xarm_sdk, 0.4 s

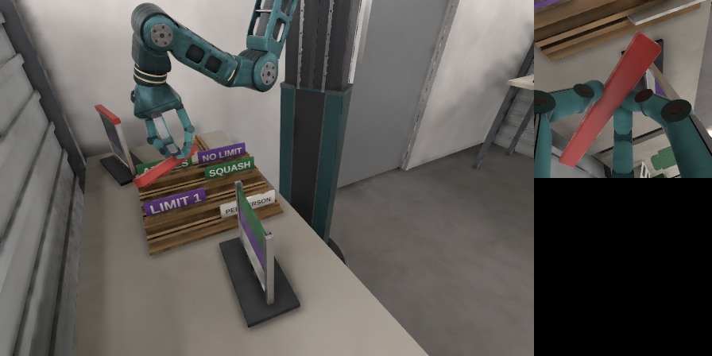R 463 -86 230, 2 35 -94, -16 93 34, 11, tips 0 -29 153, 5 3 151, -6 3 146. Base. Camera 828 346 519, -72 -42 -56, -50 87 -1
arm.set_servo_cartesian([463.1, -86.4, 230.4, 159.8, 4.3, -171.7])
arm.set_gripper_position(64)
arm.move_thumb(0.0, -28.9, 152.7)
arm.move_index(5.2, 3.0, 151.2)
arm.move_middle(-5.9, 3.4, 146.2)
base.move(0.0, 0.0, 0.0)

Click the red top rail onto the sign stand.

arm.set_servo_cartesian([468.4, 34.0, 251.6, 173.0, -2.2, -144.0])
arm.set_gripper_position(155)
arm.move_thumb(0.0, 14.1, 125.7)
arm.move_index(-26.8, -24.0, 114.2)
arm.move_middle(11.1, -13.6, 131.2)
base.move(-0.1, 0.0, 0.0)
